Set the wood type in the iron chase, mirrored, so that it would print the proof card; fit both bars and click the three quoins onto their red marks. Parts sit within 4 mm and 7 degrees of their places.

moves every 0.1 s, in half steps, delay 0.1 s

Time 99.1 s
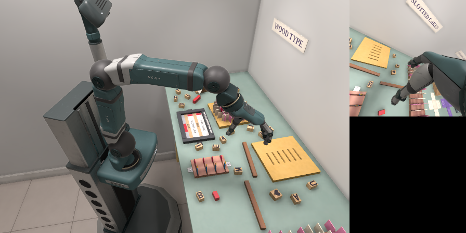C541 R554633376500600500595500470096t515488623i521606624m504606625e441589408

hold
E490506
E466520
E437537
E420548
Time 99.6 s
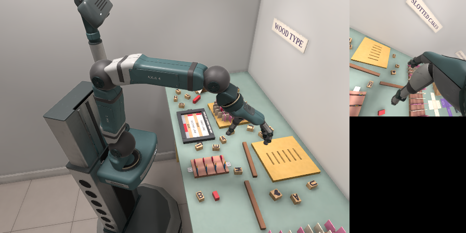C541 R554633376500600500595500470096t515488623i521606624m504606625e441589408

E424546
E448531
hold
hold
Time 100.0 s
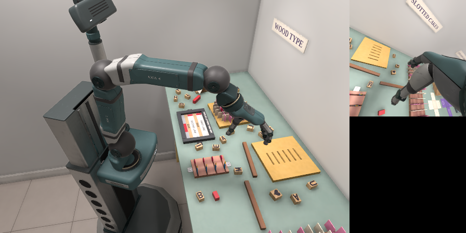C541 R554633376500600500595500470096t515488623i521606624m504606625e441589408

hold
hold
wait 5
Re500488500
R500502500e498482501
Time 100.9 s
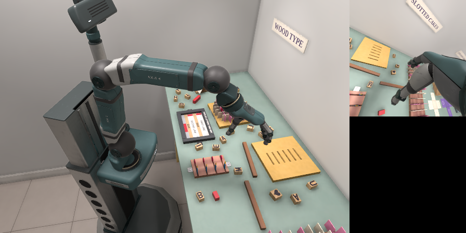C541 R554633376500600500595500470096t515488623i521606624m504606625e441589408

Re498478501
Re498478501
Re500474500
Re500472500
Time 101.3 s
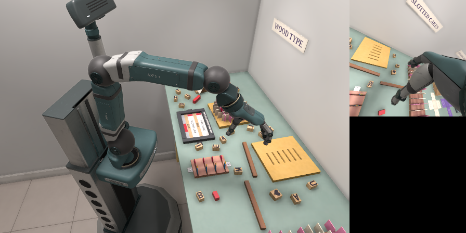C541 R554633376500600500595500470096t515488623i521606624m504606625e441584408

Re500468500
Re500464500
Re502462499
Re502460499
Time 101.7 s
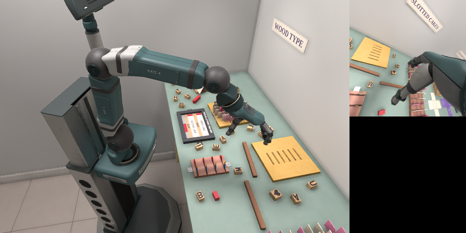C541 R554633376500600500595500470096t515488623i521606624m504606625e441578408

Re504458499
Re506458498
Re506458498
Re506458498
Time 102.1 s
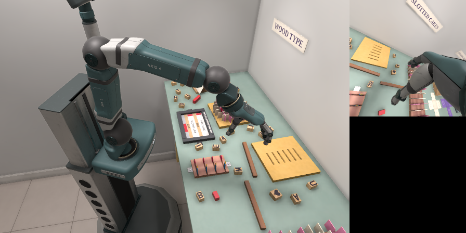C541 R554633376500600500595500470096t515488623i521606624m504606625e442569408

Re508458498
Re510458497
Re510458497
Re511460496
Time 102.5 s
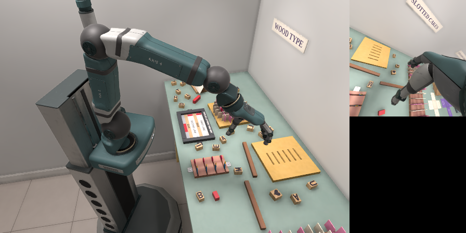C541 R554633376500600500595500470096t515488623i521606624m504606625e443560407

Re511460496
Re511460496
Re513460496
Re515460495
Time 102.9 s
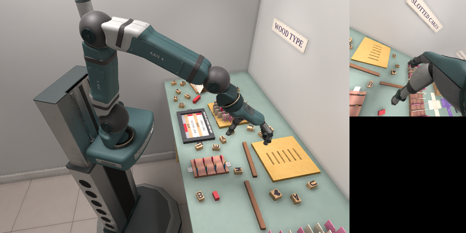C541 R554633376500600500595500470096t515488623i521606624m504606625e446551407

Re515460495
Re515462495
Re515464495
Re513470496
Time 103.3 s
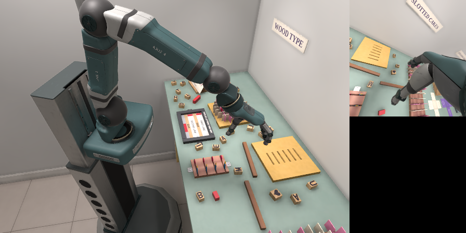C541 R554633376500600500595500470096t515488623i521606624m504606625e449543406

R500498500e510476497
Re508482498
Re508484498
hold
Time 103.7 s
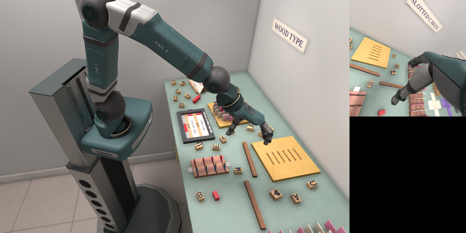C541 R554633376500600500595500470096t515488623i521606624m504606625e452537405

hold
Re500496500
hold
hold
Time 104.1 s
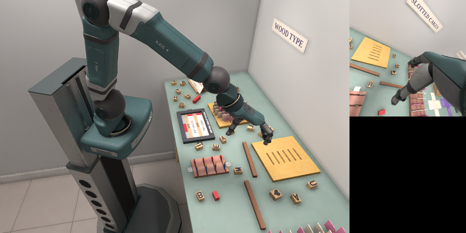C541 R554633376500600500595500470096t515488623i521606624m504606625e452536405

hold
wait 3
Re504492499
hold
Re510486497
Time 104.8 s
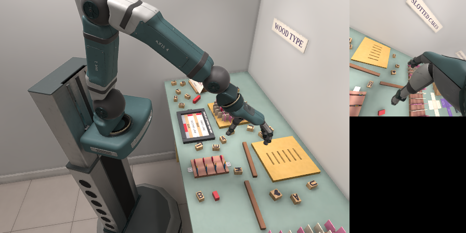C541 R554633376500600500595500470096t515488623i521606624m504606625e453535404

R500502500e511482496
Re513478496
Re515478495
Re517474495
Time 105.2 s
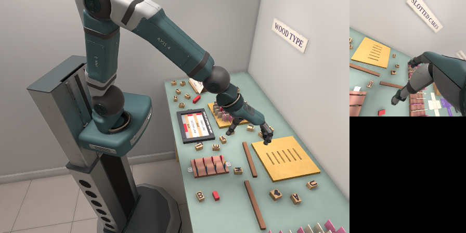C541 R554633376500600500595500470096t515488623i521606624m504606625e455532404

Re519472494
Re521470493
Re525470492
Re527468491
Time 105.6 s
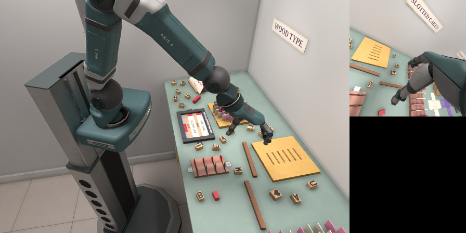C541 R554633376500600500595500470096t515488623i521606624m504606625e459526402

Re527468491
Re529470491
Re529470491
Re529470491
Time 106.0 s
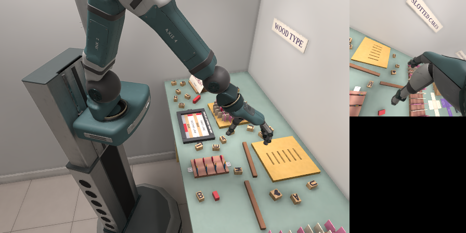C541 R554633376500600500595500470096t515488623i521606624m504606625e465519401

Re530472490
Re530472490
Re530474490
Re530474490
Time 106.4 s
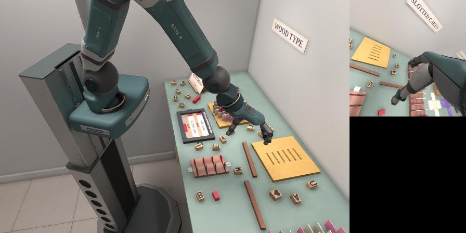C541 R554633376500600500595500470096t515488623i521606624m504606625e471513399

Re530476490
Re530476490
Re530478490
Re530478490
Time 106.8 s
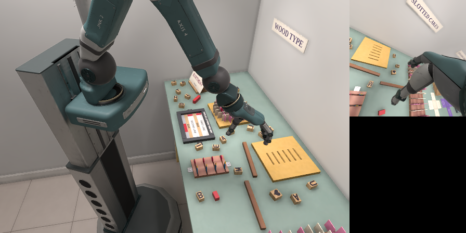C541 R554633376500600500595500470096t515488623i521606624m504606625e478508396

Re530480490
Re530480490
Re527482491
R498498501e521486493
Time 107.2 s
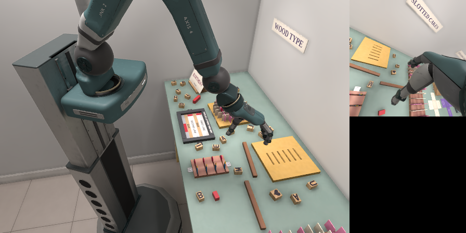C541 R554633376500600500595500470096t515488623i521606624m504606625e484504394

Re517490495
Re513492496
hold
Re508496498
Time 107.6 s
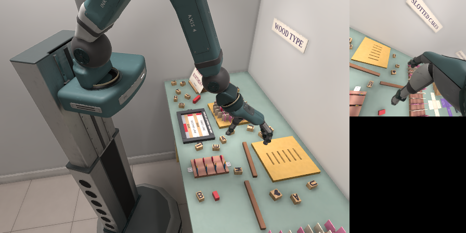C541 R554633377500600500595500470096t515488623i521606624m504606625e489501393

hold
hold
hold
hold
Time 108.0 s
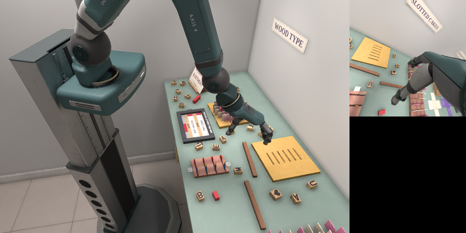C541 R554633377500600500595500470096t515488623i521606624m504606625e490501393

hold
Ri499500500m500496500
Ri497500500m500476497
Ri496500500m501450480
Ri495500500m502446456
Rm502467457
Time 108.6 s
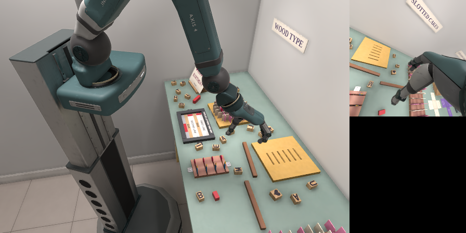C541 R554633377500600500595500470089t515488623i518605624m504578620e490501393

Rm501488475
hold
Rm500499495
hold
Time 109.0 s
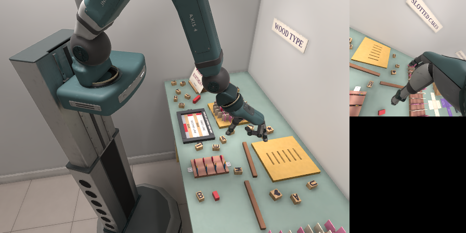C541 R554633377500600500595500470072t515488623i515605624m506544579e490501393

hold
R502500499t500501501i500498501
R507500496497496499500t500512502i500483502
R517500493494490500500t500512501
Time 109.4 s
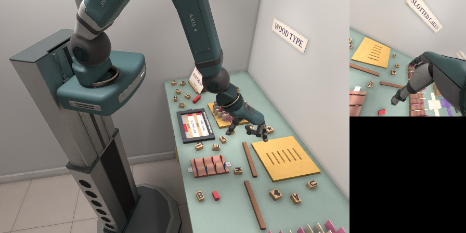C541 R554633376500600500595500470072t515488623i515605624m506544575e490501393

R534502489487484500500t500513501i500488500
R550504484480476498500t500508500i500491499
R557506480478472497500i500489500
R557510480476472497500t500503498i500489500
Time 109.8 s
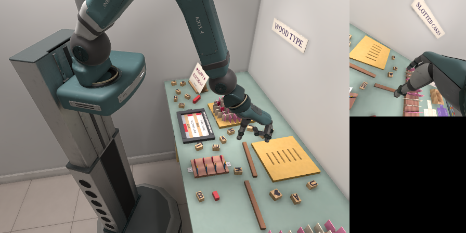C541 R561634374501600491598497481047t515504626i515586625m506544575e492503392

R557514480476472497500t500508499i500495500
R558520479474472498500t500511500i500496500
R558530479474474498500t500512500i500498500
R558540479474474498500t500511499i501486498m500500499
